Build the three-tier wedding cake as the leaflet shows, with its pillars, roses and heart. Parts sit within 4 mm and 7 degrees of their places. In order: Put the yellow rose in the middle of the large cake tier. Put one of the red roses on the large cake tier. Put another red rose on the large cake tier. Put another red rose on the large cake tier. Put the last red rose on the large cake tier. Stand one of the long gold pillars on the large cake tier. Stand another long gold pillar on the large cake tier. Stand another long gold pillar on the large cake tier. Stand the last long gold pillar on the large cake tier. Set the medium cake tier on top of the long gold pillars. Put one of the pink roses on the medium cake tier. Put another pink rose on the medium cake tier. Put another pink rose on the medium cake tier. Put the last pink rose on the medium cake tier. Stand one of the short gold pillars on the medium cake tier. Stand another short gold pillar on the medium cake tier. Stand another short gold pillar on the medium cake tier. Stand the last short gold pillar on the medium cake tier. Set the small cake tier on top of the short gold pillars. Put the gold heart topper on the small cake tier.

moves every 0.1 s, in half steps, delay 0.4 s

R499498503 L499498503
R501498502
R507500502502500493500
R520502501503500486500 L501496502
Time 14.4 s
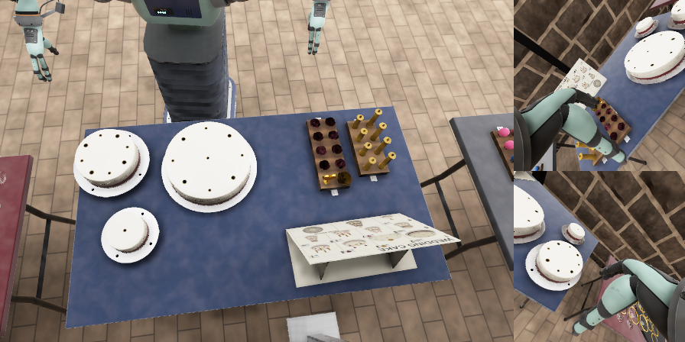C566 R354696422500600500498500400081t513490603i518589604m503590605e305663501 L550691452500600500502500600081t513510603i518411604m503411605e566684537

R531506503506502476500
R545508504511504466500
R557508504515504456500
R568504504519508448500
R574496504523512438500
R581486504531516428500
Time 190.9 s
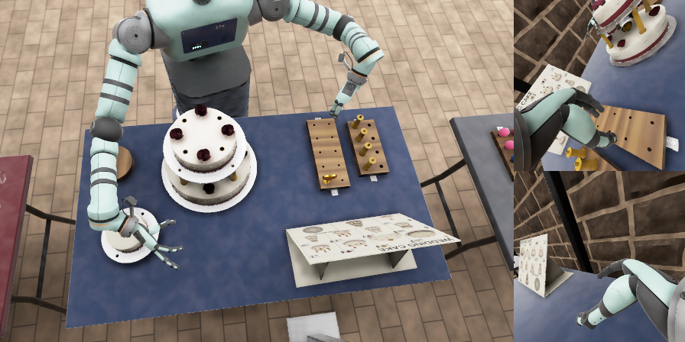C566 R450735304581551529533500406081t513499604i518579605m503628586e390723384 L585734416500600500552501586040t512487605i518435605m503435605e590721500

L541536508501508497500
L516522502
L503506501
hold
hold
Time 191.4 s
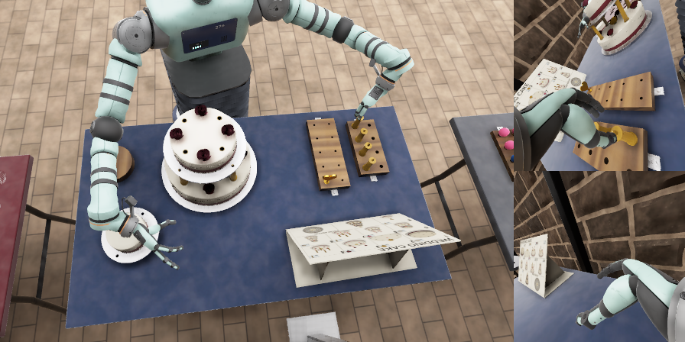C566 R450735304581551529533500406081t513499604i518579605m503628586e390723384 L607744420499600499562501579040t512487605i518435605m503435605e589722497

hold
hold
L496496501
L496496500
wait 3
L497522503t500494500i500505500m500505500
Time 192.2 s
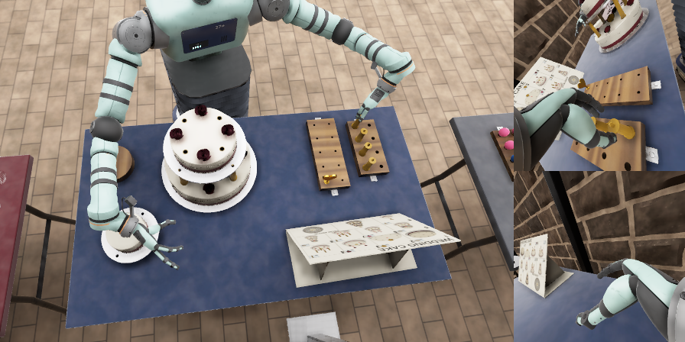C566 R450735304581551529533500406081t513499604i518579605m503628586e390723384 L607745420500600500562500578040t512487605i518435605m503435605e589723497

L498546505
L500548504i500505500m500505500e482534492
L499540503t500495500i500505500m500505500
L498522501t500496500i500505500m500505500
Lt500496500i500506500m500505500
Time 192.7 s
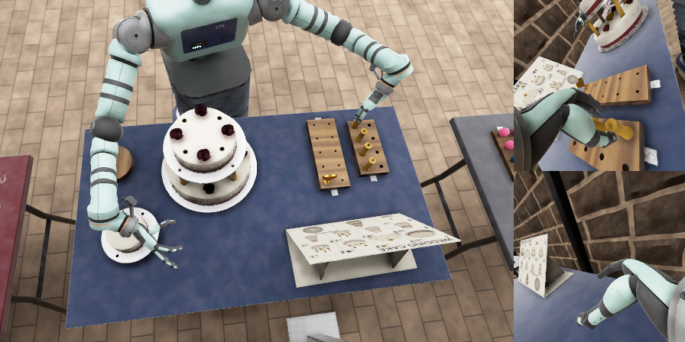C566 R450735304581551529533500406081t513499604i518579605m503628586e390723384 L607751420500600500562500578032t512483605i518438605m503438605e588726497

L499496503t500495500i500506500m500505500
Lt500495500i500506500m500505500
Lt500495500i500506500m500505500
Lt500500499i500501500m500506500
Lt500496499i500503499m500501499
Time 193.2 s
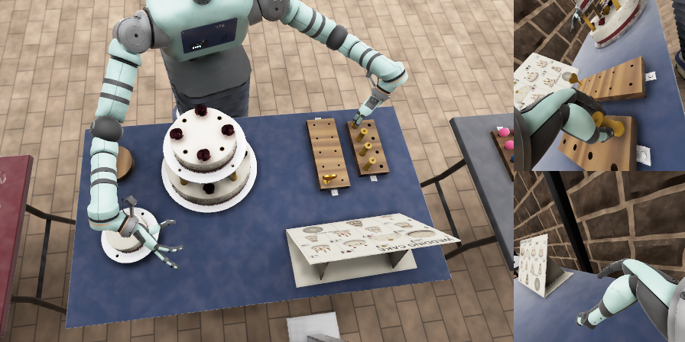C566 R450735304581551529533500406081t513499604i518579605m503628586e390723384 L607757420500600500562500578019t513477605i518446606m503445605e586730496

Lt501488497i499507498m500502499
L498492501t501485496i499508497m500502498
L498474501m500503498
L494452500i499509497m500505498
L474432493
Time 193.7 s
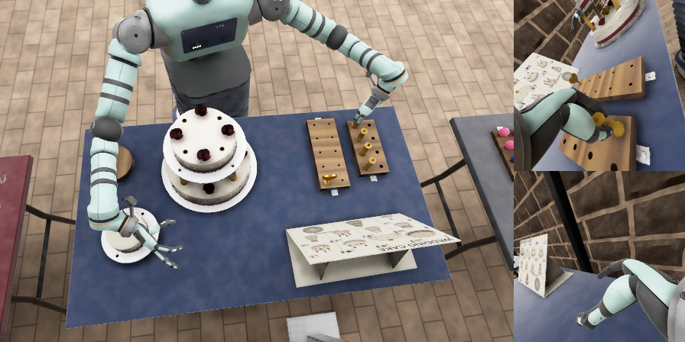C566 R450735304581551529533500406081t513499604i518579605m503628586e390723384 L607757421500600500562500578014t513475605i518449606m503449606e586729496

L451420482t501487496i500510497
L430428473t501486495m501505498e510478488
L416442470t502484495i500511496e507488478
L411448468t502483494i499512495m501506497e505488474
L410448466e507482467
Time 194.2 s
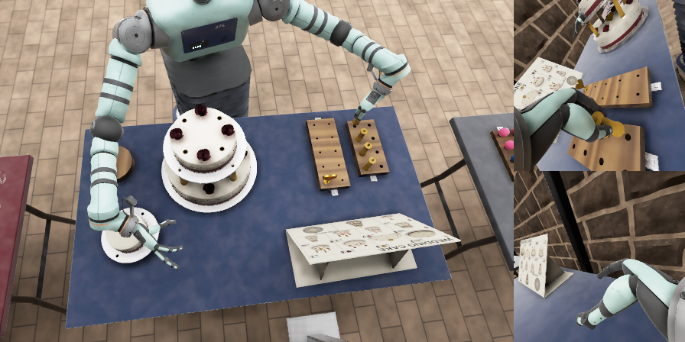C566 R450735304581551529533500406081t513499604i518579605m503628586e390723384 L602743418500600500562500578012t512474605i518449606m503449605e589723497

L408448467i498511496e506480459
L409448468e504480454
L411448468e501476446
L410448466e500474438
L408446467e495474431
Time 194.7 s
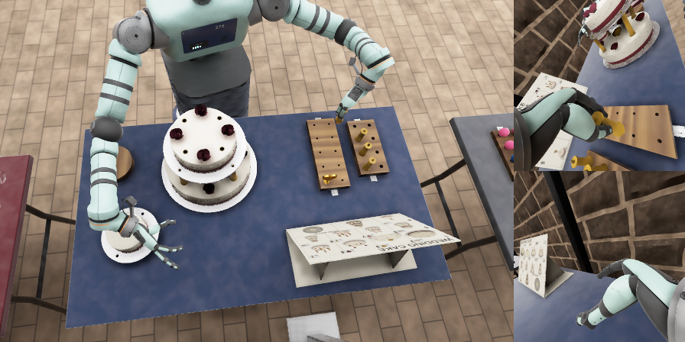C566 R450735304581551529533500406081t513499604i518579605m503628586e390723384 L578729409501600500562499578012t512474604i518450605m504449605e591718490

L408448467
L410448466
L410448466
L408446467e472468414
L408446467e465468415
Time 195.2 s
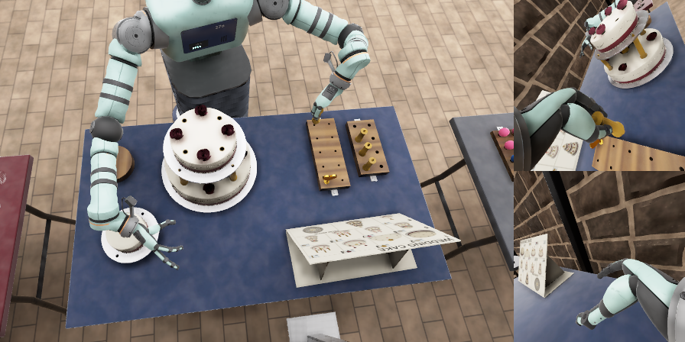C566 R450735304581551529533500406081t513499604i518579605m503628586e390723384 L553715399501600501562499579012t513474604i517449606m504449605e591709474

L410448466e460462417
L410448466e455460421
L409446468e447458424
L411446468e442458428
L411448468e436458432
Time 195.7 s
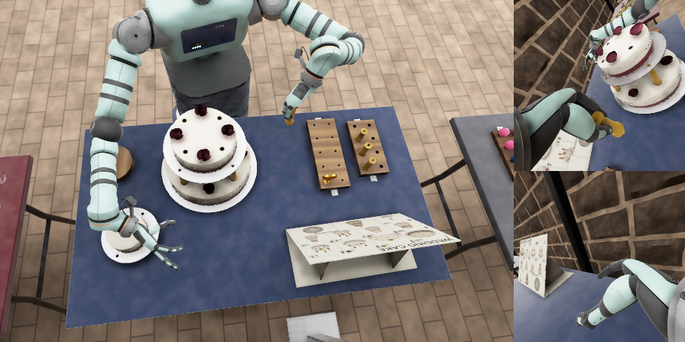C566 R449735304581551529533500406081t513499604i518579605m503628586e390723384 L529702390501600501562499578012t513474604i517449606m504449605e584698452

L410450466
L407454465
L405464465
L402476467
L401488465e410490455
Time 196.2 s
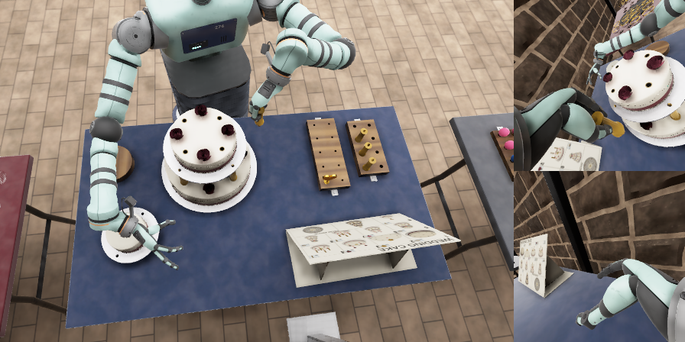C566 R449735304581551529533500406081t513499604i518579605m503628586e390723384 L504688380500600501562499578012t513474604i517449606m504449605e567684433

L400494463
L400498463
L400500463
L405504465
L431520477
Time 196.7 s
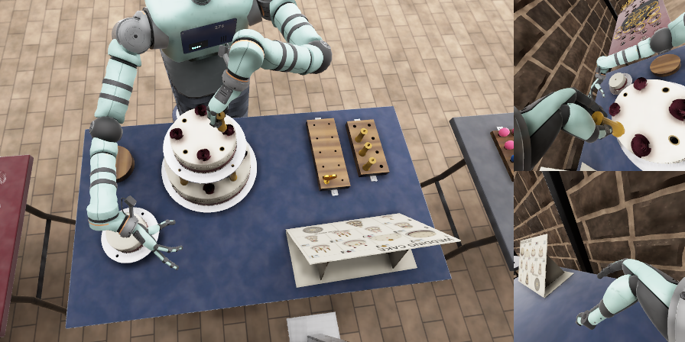C566 R449735304581550529533500406081t513499604i518579605m503628586e390724384 L476683369500600501562499578012t513474604i517449606m504449605e544677421

L461530487
L485520495
hold
L501498504
hold
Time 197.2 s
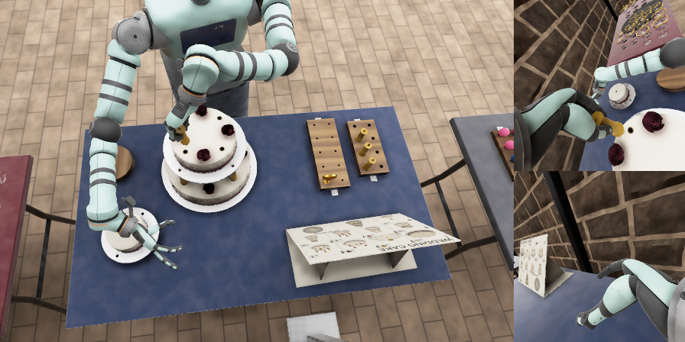C566 R449735304581550529533500406081t513499604i518579605m503628586e390724384 L455687361501600501562499578012t513474604i517449606m504449605e524675417

hold
hold
L503496503
L506496504
hold
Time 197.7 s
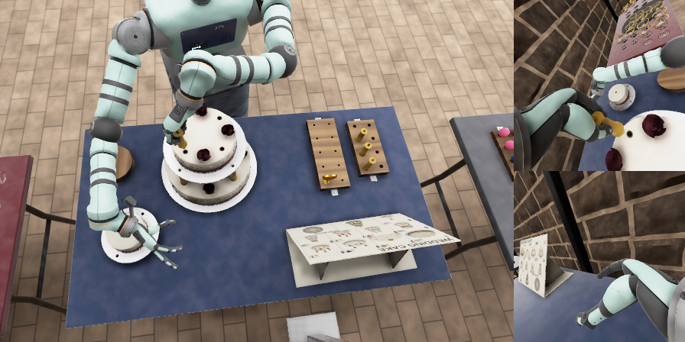C566 R449735304581550529533500406081t513499604i518579605m503628586e390724384 L455688361500600500562500578012t513474604i517449606m504449605e524676417

hold
hold
L498522505
L498544507
L500540504
L501528504
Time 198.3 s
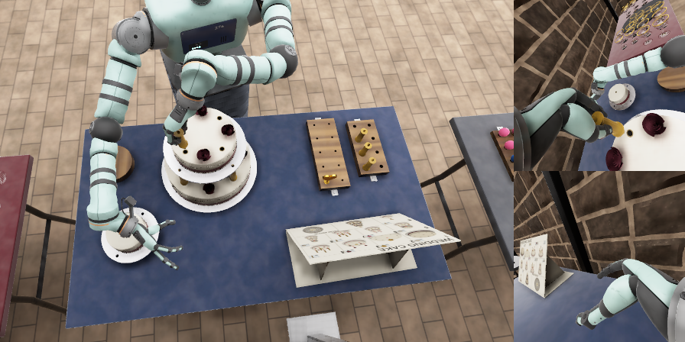C566 R449735304581550529533500406081t513499604i518579605m503628586e390724384 L455688361500600500562500578012t513474604i517449606m504449605e524676417

L501524504
L501522504
L501512504
Lt501483494m500505498
hold
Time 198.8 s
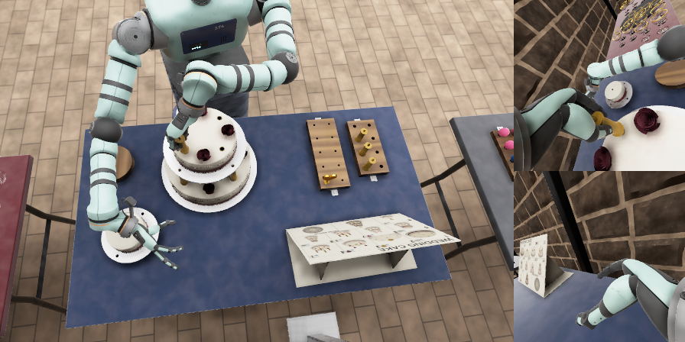C566 R449735304581550529533500406081t513499604i518579605m503628586e390724384 L455699361500600500562500578012t513474604i517449606m504449605e526683417

hold
L501496504t500492498i500506498m500503499
L501494504t501500500i500501500m501500500
Lt500501500i500499500m500499500
Lt500501500i500498500m500498500
Lt500501500i500498500m500498500
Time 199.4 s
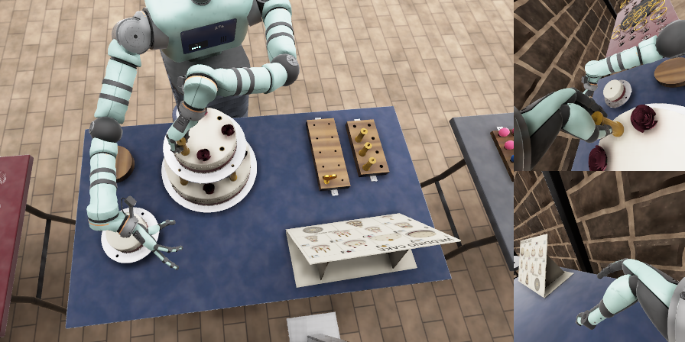C566 R449735304581550529533500406081t513499604i518579605m503628586e390724384 L455701361500600500562500578012t512474604i517449606m503449605e526685417

Lt500502500i500497500m500497500
Lt500508500i500491500m500492500
Lt500511500i500488500m500489500
hold
Lt500505500m500495500
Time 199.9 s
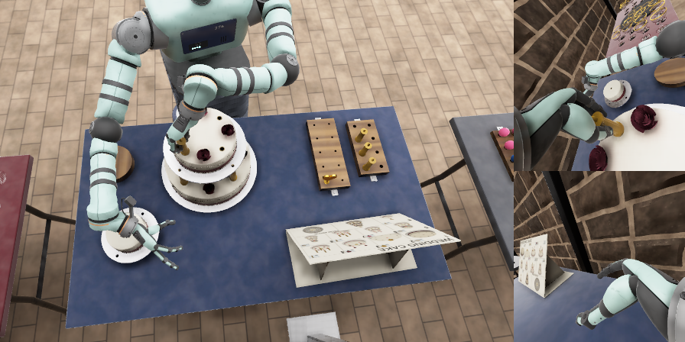C566 R449735304581550529533500406081t513499604i518579605m503628586e390724384 L455700361500600500562500578017t512476605i517447606m503446605e526684417

Lm500498500
L501492504
L501468504
L504442505
L523432510
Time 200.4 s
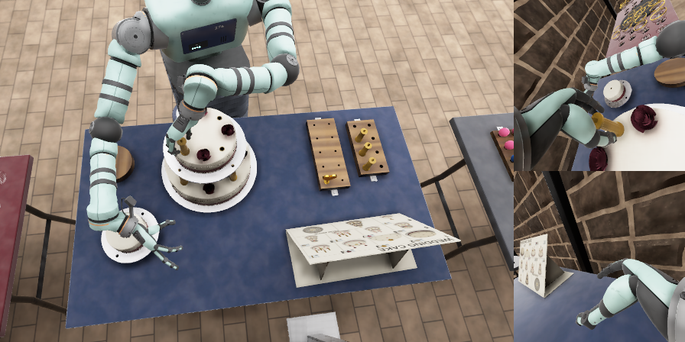C566 R449735304581550529533500406081t513499604i518579605m503628586e390724384 L455700361500600500562500578039t512487605i518434606m503435605e526684417

L547434516
L576468525
L597508529
L604528531e591548521
L602534532e585552527
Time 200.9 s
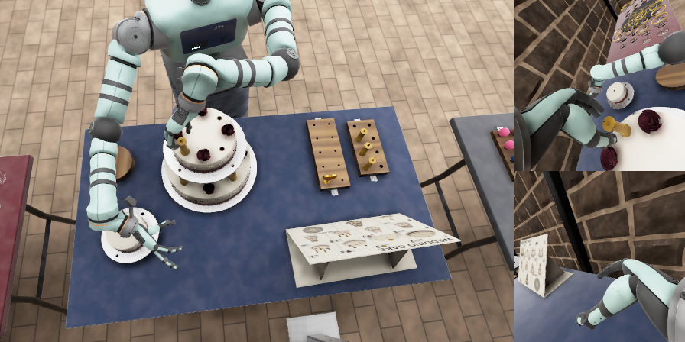C566 R449735304581550529533500406081t513499604i518579605m503628586e390724384 L458689362500600500562500578040t512488605i518434606m503435605e529676418

L600538532
L600538532
L600538532
L602538532
L602538532e564548557
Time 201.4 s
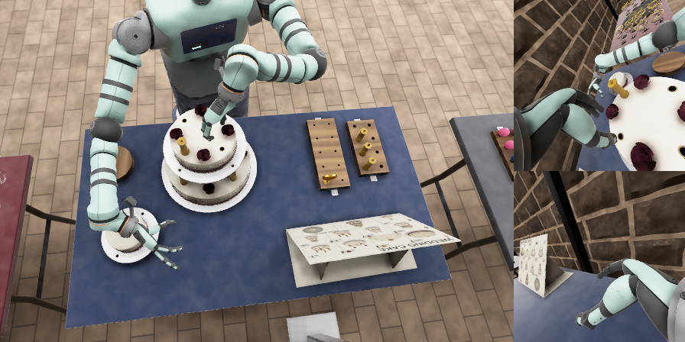C566 R449735304581551529533500406081t513499604i518579605m503628586e390723385 L484693369500600499562501578040t512488605i518434606m503435605e554687425

L601538530e557548560
L599538531e552544564
L600538532
L600538532
L601538530
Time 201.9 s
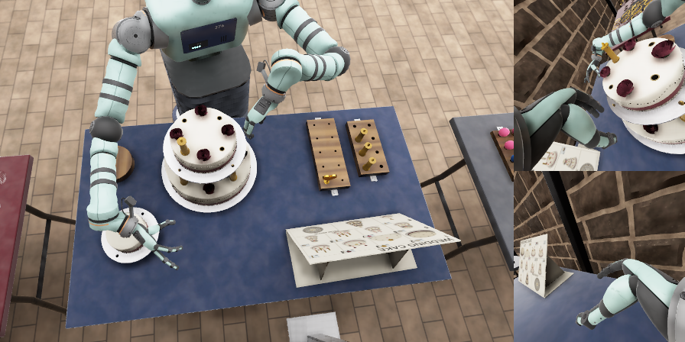C566 R449735304581550529533500406081t513499604i518579605m503628586e390723384 L512704378500600499562501578040t512488605i518434606m503435605e574699440

L601538530e529532566
L599538531e522532562
L597538529e518526559
L598536531e515522556
L599536531e510520550
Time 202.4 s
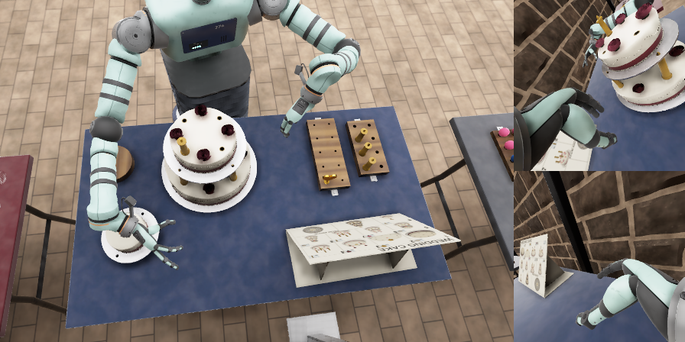C566 R449735304581551529533500406081t513499604i518579605m503628586e390723384 L540715386499600499562501578040t512488605i518434606m503435605e586708461

L599536529e506516543
L599538531e503514537
L599536531e502512529
L599536529e502512521
L597538529e500510511
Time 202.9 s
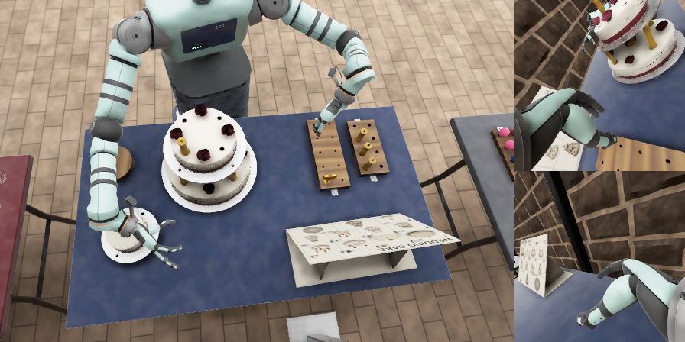C566 R449735304581551529533500406081t513499604i518579605m503628586e390723384 L568725394499600500562501578040t512488605i518434606m503435605e590714477

L597538529
L594536528
L568538521
L539538513
L517522506
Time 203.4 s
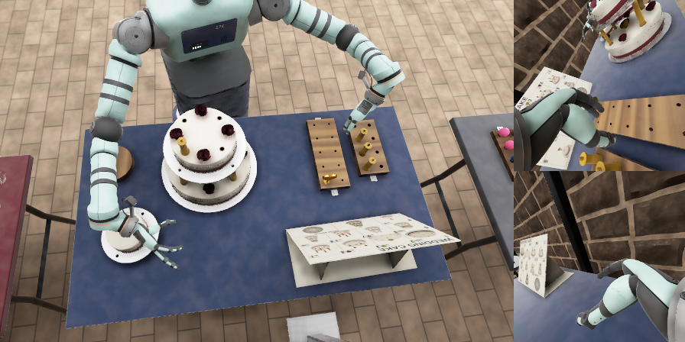C566 R450735304581551529533500406081t513499604i518579605m503628586e390723384 L595737402499600500562501578040t512488605i518434606m503435605e591717484

hold
hold
hold
hold
L498498501
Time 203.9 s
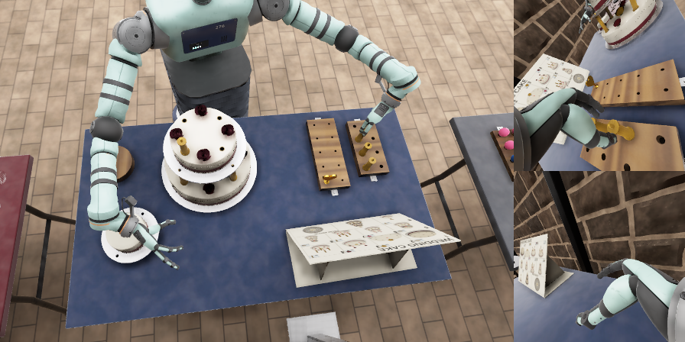C566 R450735304581551529533500406081t513499604i518579605m503628586e390723384 L609745406499600500562500578040t512488605i518434606m503435605e590718483

L496498500
hold
hold
L498496501
hold
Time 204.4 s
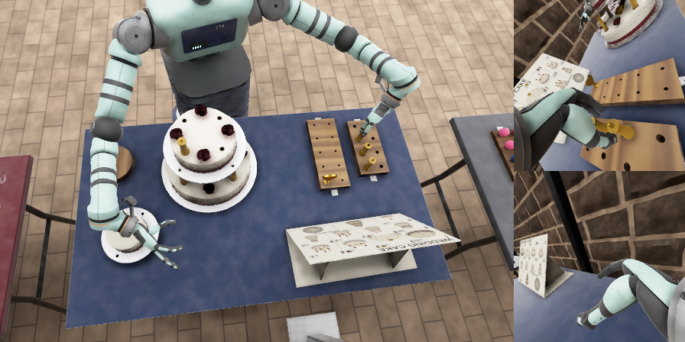C566 R450735304581551529533500406081t513499604i518579605m503628586e390723384 L609746405500600500562500578040t512488605i518434606m503435605e590718483

hold
L499522503t501494500i500506500m500505500
L500546504
L500548504t500494500i500507500m500505500
L499538503t500495500i500507500m500505500
L499522503t500495500i500507500m500505500
Lt500495500i500507500m500505500
